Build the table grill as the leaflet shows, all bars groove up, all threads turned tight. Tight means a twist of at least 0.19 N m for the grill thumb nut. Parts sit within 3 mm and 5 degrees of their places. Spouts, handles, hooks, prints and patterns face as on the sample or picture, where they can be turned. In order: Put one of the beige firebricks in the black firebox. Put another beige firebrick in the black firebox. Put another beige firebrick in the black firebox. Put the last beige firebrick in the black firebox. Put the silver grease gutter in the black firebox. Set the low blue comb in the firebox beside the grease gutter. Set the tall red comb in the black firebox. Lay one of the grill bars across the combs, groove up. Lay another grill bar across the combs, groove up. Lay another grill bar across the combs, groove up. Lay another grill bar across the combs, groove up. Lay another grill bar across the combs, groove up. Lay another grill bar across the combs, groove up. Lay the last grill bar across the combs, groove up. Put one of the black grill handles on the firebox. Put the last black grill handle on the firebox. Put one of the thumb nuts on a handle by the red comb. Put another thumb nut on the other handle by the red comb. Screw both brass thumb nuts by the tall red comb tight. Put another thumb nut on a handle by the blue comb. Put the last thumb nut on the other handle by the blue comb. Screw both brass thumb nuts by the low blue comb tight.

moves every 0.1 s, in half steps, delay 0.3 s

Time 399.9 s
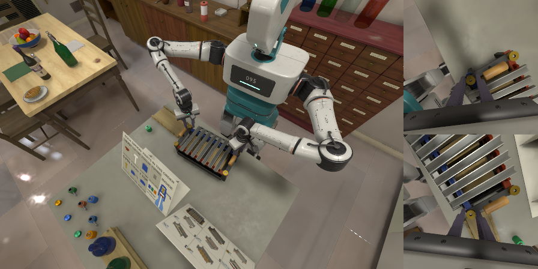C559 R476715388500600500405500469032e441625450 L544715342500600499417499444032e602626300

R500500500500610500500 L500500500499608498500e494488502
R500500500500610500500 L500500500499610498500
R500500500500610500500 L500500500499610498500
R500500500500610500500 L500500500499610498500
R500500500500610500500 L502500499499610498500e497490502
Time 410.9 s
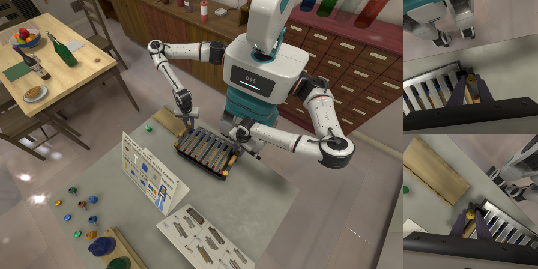C559 R476716388500600500599500487026e441629451 L544715343500600500571500430027e601621301

hold
R500500500500534500500e500494497 L500500500500534500500
R500500500500564500500 L500500500500564500500
R500500500500548500500 L500500500500552500500
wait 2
R500500500500500500500
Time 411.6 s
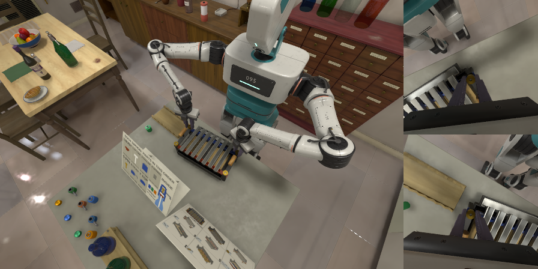C559 R476716388500600500592500460026e441629451 L544715343500600500550500413026e601621301

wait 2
R500500500500534500500 L500500500498536501500
R500500500500564500500 L500500500498566501500
R500500500500548500500 L500500500500552500500
R500500500500518500500 L500500500500524500500
hold
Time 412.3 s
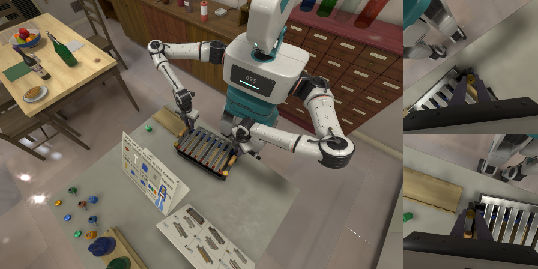C559 R476716388500600500582500443026e441629451 L544715343499600500533500406025e601621301

hold
hold
R500500500500456500510
R500498500500412500506e500490497
R500498500500398500500
